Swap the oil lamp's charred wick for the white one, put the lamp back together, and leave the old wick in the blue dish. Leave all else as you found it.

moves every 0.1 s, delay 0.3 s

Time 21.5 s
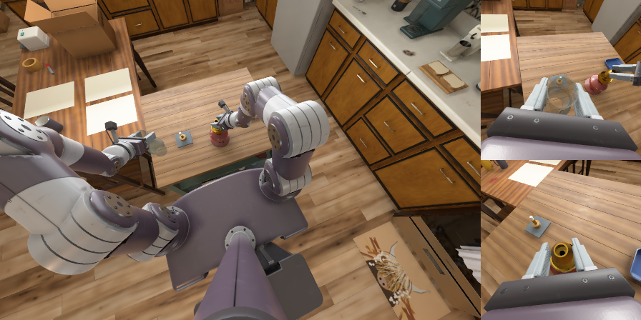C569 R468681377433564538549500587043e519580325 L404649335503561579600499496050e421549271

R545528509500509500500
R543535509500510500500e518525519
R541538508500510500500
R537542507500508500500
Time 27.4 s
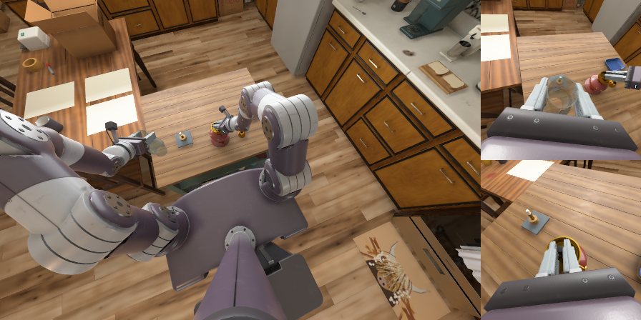C569 R467694377433564537548500588014e517591330 L404649335503561579600499496050e421549271

R524479519498505499500
R535494529497509498497
R542507535496512496497
R545513538496514496497
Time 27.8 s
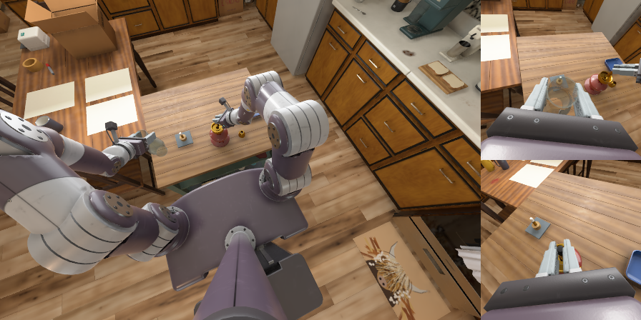C569 R470680381434564538550500587014e521580329 L404649335503561579600499496050e421549271

R545515537496514496497
R545516536497513496497
R545517536497512495497
R545518536497513495497
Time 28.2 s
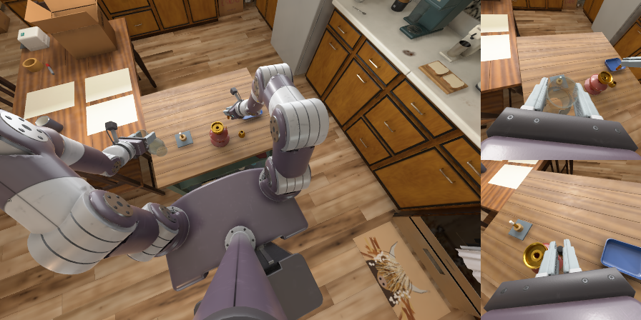C569 R487683395444570544564502577014e527583337 L404649335503561579600499496050e421549271

R545521536496515495497
R543525535496515495497
R537530530498511496497
R530533524499506498500
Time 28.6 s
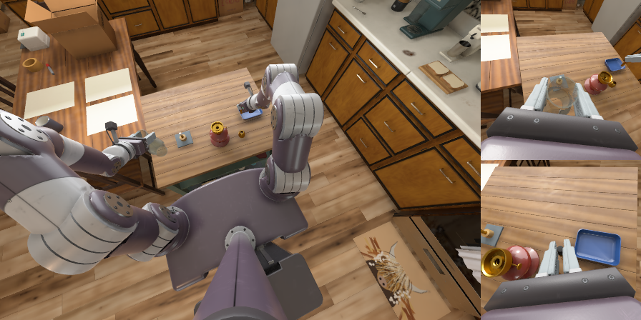C569 R505691411457575549577502564014e534590345 L404649335503561579600499496050e421549271

R519529515500503499500
R509522507
R502511501
R500504499
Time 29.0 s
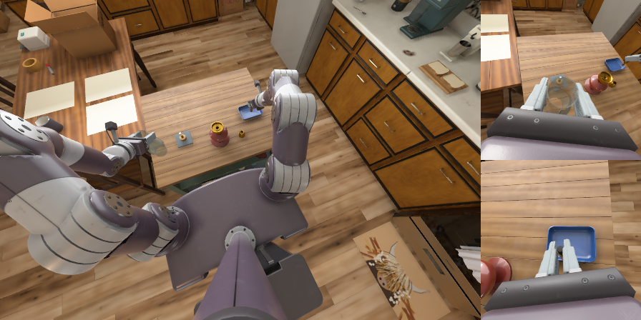C569 R520705423466579551584501554014e539603352 L404649335503561579600500496050e420549271

R500499499
R500499499500500500497
R500500499500500500496
R500510499501499500509
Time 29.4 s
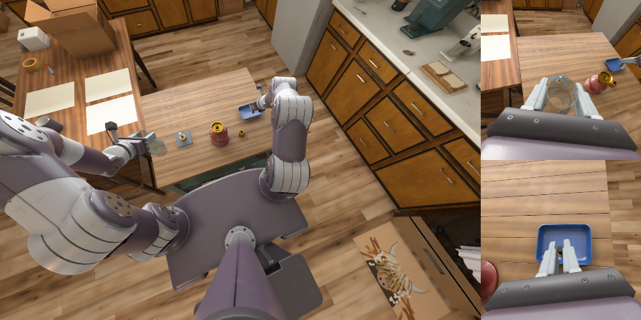C569 R521709424467579552585501553014e539607353 L404649335503561579600500496050e421549271

R500519499
R501522499
R500518501
R496512507
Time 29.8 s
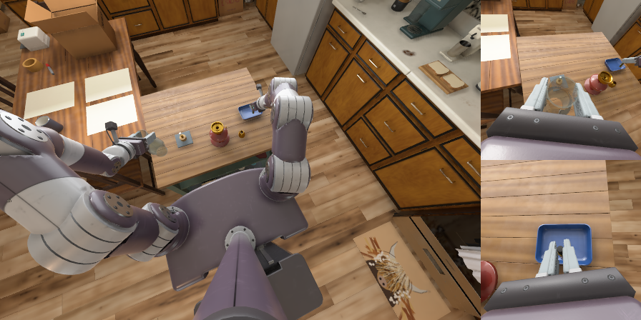C569 R521712424467579552584500554014e539611353 L404649335503561579600499496050e420549271

R491508513
R490509515
R491512514
R493513511
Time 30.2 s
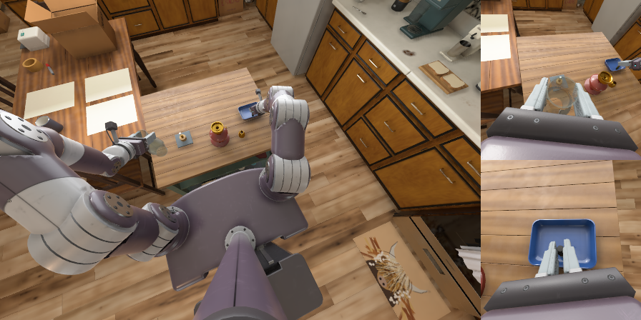C569 R520719426466579552584500554015e538619354 L404649335503561579600500496050e420549271

R495511508500500500526
R497506504
hold
R500498499
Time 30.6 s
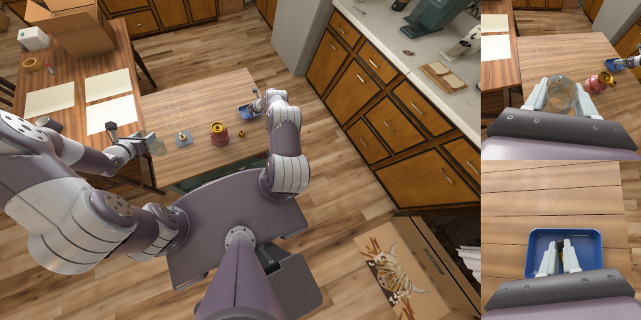C569 R516725432466579552584500554015e536627356 L404649335503562579600499496050e421549271

hold
hold
hold
hold
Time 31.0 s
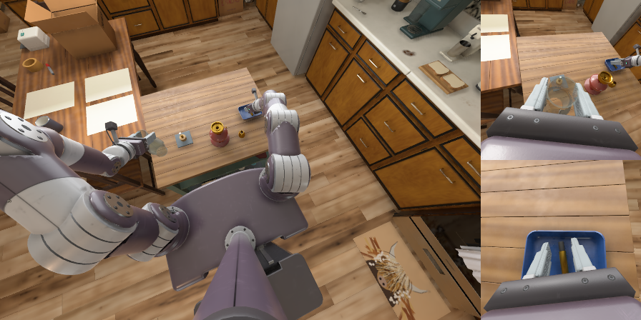C569 R515726432466579551584501554041e536628356 L404649335503561579600500496050e421549271

hold
R499498499
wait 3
R500483498
R500467498
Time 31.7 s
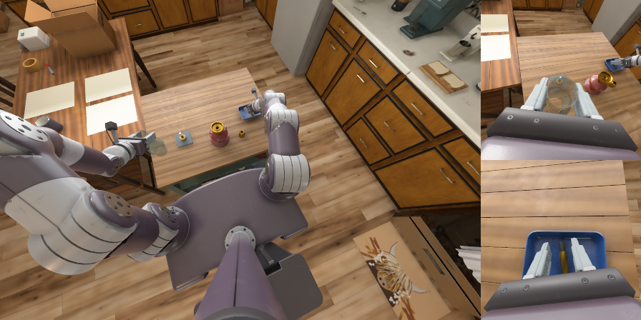C569 R515726433466579552584501554041e536628356 L404649335503561579600499496050e421549271

R497457496
R493455493500500500504
R485456489
R477460485500498500500
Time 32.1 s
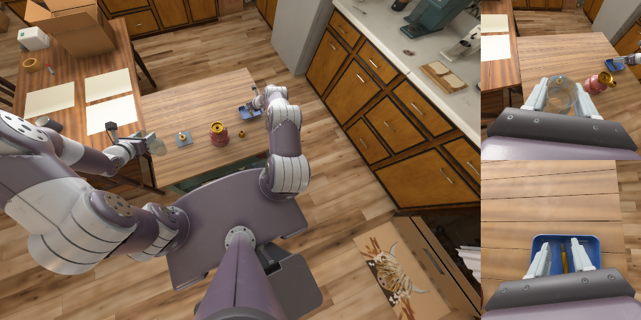C569 R515715432466579552584500554041e535616357 L404649335503561579600500496050e420549271

R466467479501494501500
R457471475502490502500
R451478471502488503500
R449484470502488503500
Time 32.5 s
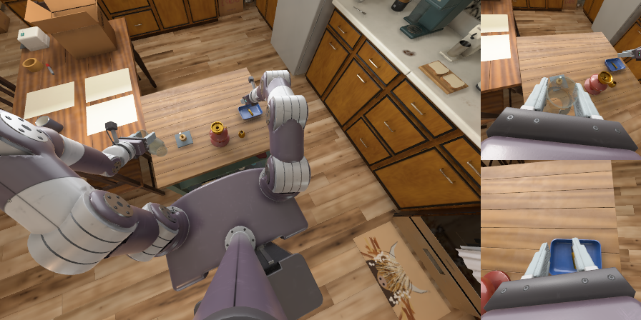C569 R506699427465578552582500557045e530599353 L404649335503561579600500496050e420549271

R447488469501489503500
R448490470501490503500
R448490470502490503500
R448490469502489503500
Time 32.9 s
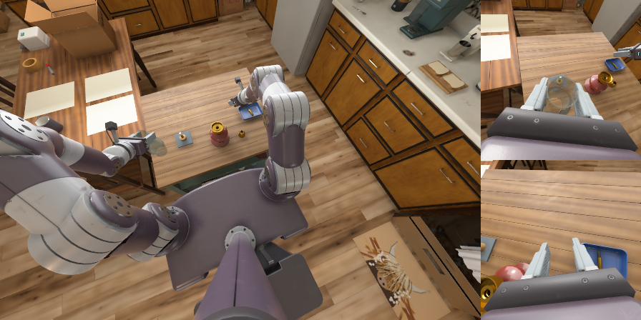C569 R485691416454575548573501569045e522592347 L404649335503561579600499496050e421549271

R448490469502489503500
R448490470502490503500
R448491470501490503500
R449491470501490503500
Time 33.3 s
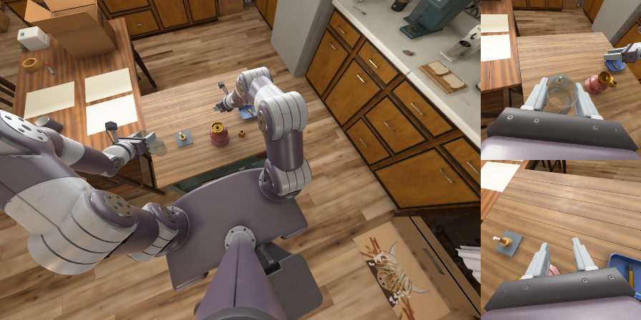C569 R464688403445572543562501579045e512590340 L404649335503561579600499496050e421549271

R449491470502490503500
R450492470502490503500
R449496470502488503500
R451504471502488503500
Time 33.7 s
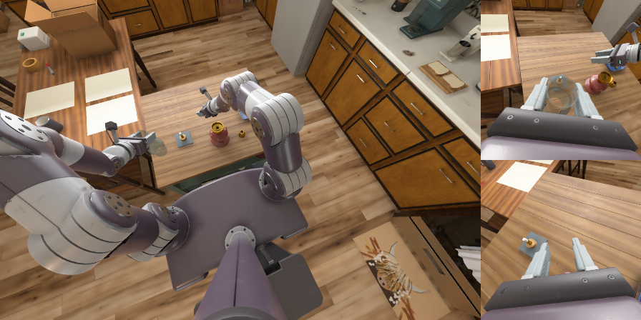C569 R442684391437569536550501586045e503590334 L404649335503561579600499496050e421549271

R456518474502490503500
R462531477502492503500
R474540484
R485544490
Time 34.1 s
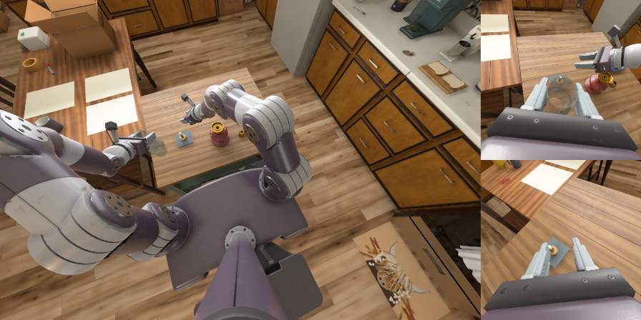C569 R421687379430566527536500593045e493596330 L404649335503561579600499497050e421549271

R494535495
R500524498500500500500
R502512500
hold
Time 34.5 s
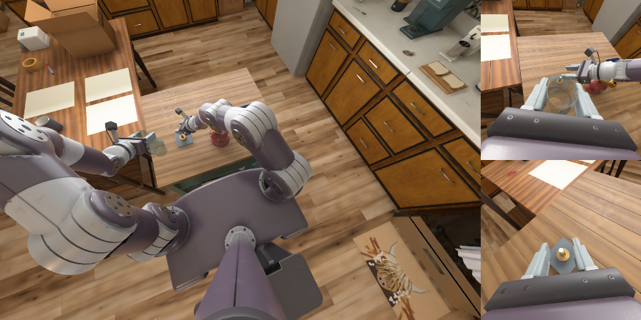C569 R413703374428564525533500595045e488613328 L404649335503561579600499496050e421549271

hold
hold
hold
hold
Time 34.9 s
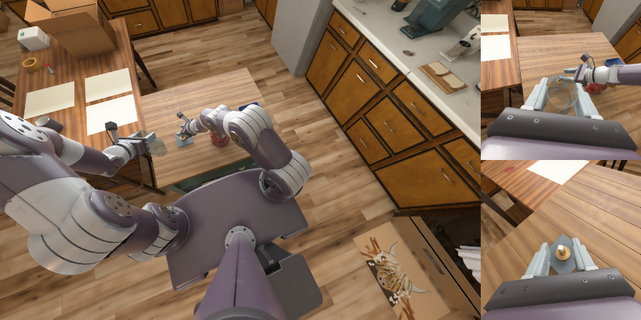C569 R413706374428564525533500595045e488616328 L404649335503561579600499496050e421549271

R503499500
hold
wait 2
R495508500500500501486
R489516500
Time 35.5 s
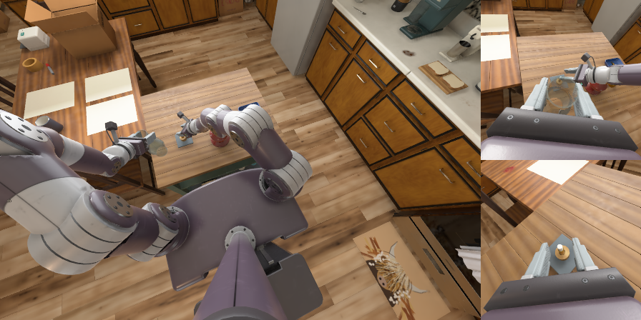C569 R413706374428565525533500595045e488616328 L404649335503561579600499496050e421549271

R489519500
R492515501
R496514500
R499512499
